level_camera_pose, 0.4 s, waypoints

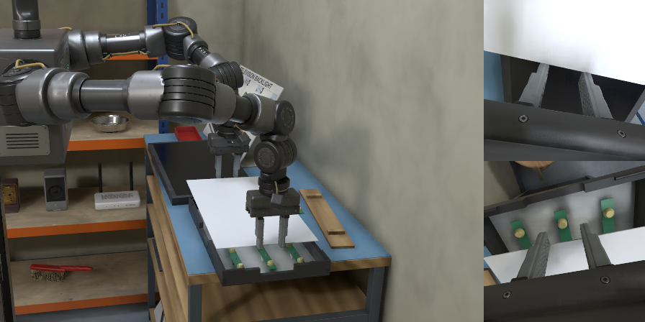R 85 626 1254, 0 100 -2, -97 -1 -25, 40. L -23 622 1671, -2 100 3, -97 -1 -25, 40. Camera 1519, 1 33 94, 100 -3 0
R521657564500600498403499475040 L494655668498600503403499475040

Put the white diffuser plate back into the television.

R524658554500600500403500475040 L499658654500600500403500474040
